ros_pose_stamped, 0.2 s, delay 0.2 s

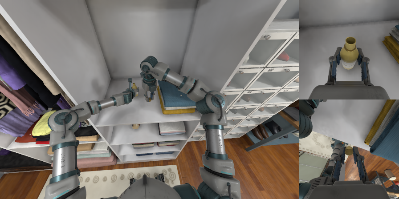R 511 -68 185, 1 0 -100, 35 -94 1, 22. L 736 27 87, 88 -22 -42, -25 -97 -1, 42. Base. Head -8 46. Camera 77 -11 624, 69 -9 -72, -13 -99 0
right_pose: {position: {x: 0.5110, y: -0.0676, z: 0.1851}, orientation: {x: 0.984, y: 0.178, z: 0.004, w: 0.002}}
right_gripper: {position: 0.0223}
left_pose: {position: {x: 0.7362, y: 0.0272, z: 0.0867}, orientation: {x: 0.835, y: -0.112, z: 0.535, w: 0.063}}
left_gripper: {position: 0.0416}
base: {forward: 0.0000, left: 0.0000, turn_left: 0.000}
head: {pan: -0.131, tilt: 0.794}

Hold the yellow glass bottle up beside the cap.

right_pose: {position: {x: 0.5109, y: -0.0673, z: 0.1852}, orientation: {x: 0.984, y: 0.178, z: 0.004, w: 0.003}}
right_gripper: {position: 0.0000}
left_pose: {position: {x: 0.6518, y: 0.0224, z: 0.0881}, orientation: {x: 0.829, y: -0.158, z: 0.529, w: 0.093}}
left_gripper: {position: 0.0319}
base: {forward: -0.0001, left: 0.0000, turn_left: 0.000}
